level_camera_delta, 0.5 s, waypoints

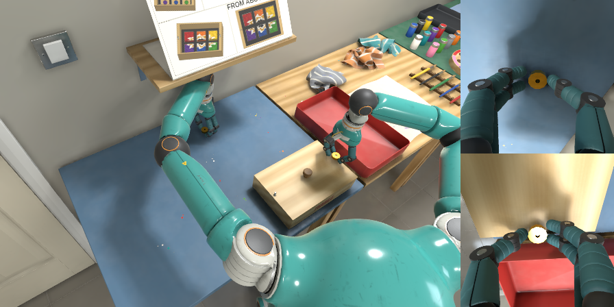R 375 779 628, 0 100 2, -56 -2 83, 25, tips 0 -22 145, 12 21 147, -12 21 147. L -66 845 793, 0 100 -1, -72 1 70, 29, tips 0 23 146, 12 -23 146, -12 -24 146. Base. Camera 862, 3 78 63, 100 -3 0

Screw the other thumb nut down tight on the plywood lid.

Rt500499500i500500500m500500500 L500500500500500500475t500492500i500509500m500507500 B500500500
